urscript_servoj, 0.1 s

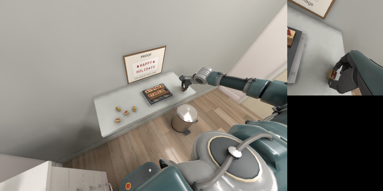R joints 74 102 -94 105 59 -41 48, 412 -546 873, -1 0 -100, 88 -47 -1, 11, tips 15 29 125, 15 66 126, 6 44 74, -10 40 66, -21 39 59. Torso joints 668. Camera 118 -44 1385, 56 -31 -77, -49 -87 0
servoj([1.3002, 1.7760, -1.6477, 1.8286, 1.0362, -0.7236, 0.8326])
rq_move(225)
set_thumb([0.015, 0.029, 0.125])
set_index([0.015, 0.066, 0.126])
set_middle([0.006, 0.044, 0.074])
set_ring([-0.010, 0.040, 0.066])
set_little([-0.021, 0.039, 0.059])
set_torso([0.668])

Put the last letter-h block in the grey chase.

servoj([1.3017, 1.7795, -1.6390, 1.8295, 1.0473, -0.7314, 0.8212])
rq_move(255)
set_thumb([0.015, 0.035, 0.123])
set_index([0.016, 0.059, 0.124])
set_middle([0.006, 0.044, 0.072])
set_ring([-0.010, 0.040, 0.064])
set_little([-0.021, 0.039, 0.058])
